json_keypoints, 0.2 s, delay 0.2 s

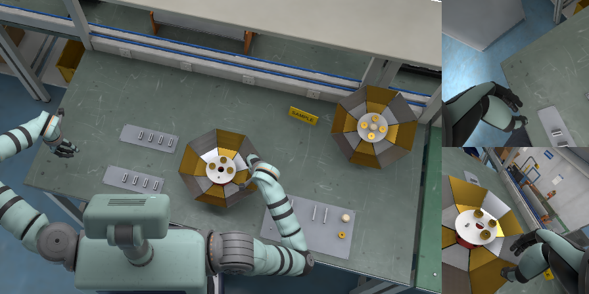R 378 -309 164, 1 0 -100, 97 23 1, 32, tips 13 17 105, 20 62 105, 5 62 105. L 428 320 218, -1 -59 -80, 15 -80 59, 16, tips 13 -25 105, 20 -54 105, 6 -54 106. Base. Camera -234 -222 1718, 41 1 -91, 0 -100 -1
{"right": {"points": [377.1, -308.6, 283.9, 352.6, -314.6, 163.7, 403.5, -302.7, 164.1], "thumb": [12.7, 17.1, 104.6], "index": [19.9, 62.0, 105.4], "middle": [5.1, 61.9, 105.4]}, "left": {"points": [429.5, 391.0, 314.0, 430.9, 305.1, 228.3, 425.4, 334.1, 206.9], "thumb": [12.6, -24.9, 104.7], "index": [20.3, -53.9, 105.4], "middle": [5.6, -54.1, 105.7]}, "base": [0.0, 0.0, 0.000]}

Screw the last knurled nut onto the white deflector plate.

{"right": {"points": [330.1, -388.6, 280.3, 307.8, -402.1, 160.2, 352.7, -374.5, 160.4], "thumb": [12.7, 17.4, 104.7], "index": [20.1, 61.2, 105.7]}, "left": {"points": [429.8, 391.3, 313.7, 431.1, 305.3, 228.0, 425.6, 334.6, 206.4], "thumb": [12.7, -24.7, 104.7], "index": [20.2, -53.1, 105.4], "middle": [5.5, -53.7, 105.7]}, "base": [0.0, 0.1, 0.000]}
